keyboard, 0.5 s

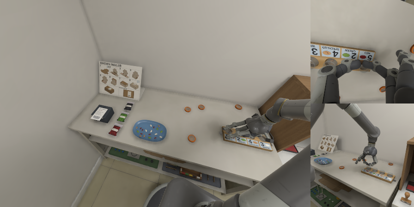R 549 665 343, -13 99 4, -98 -13 12, 2, tips 0 -15 158, 30 102 173, 0 10 161, -30 103 172. Base. Camera 764, 0 73 68, 100 0 0

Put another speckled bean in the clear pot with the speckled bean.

> d102 f16 w34 k1 e2 x2 index 0 1 -1 ring 0 1 0
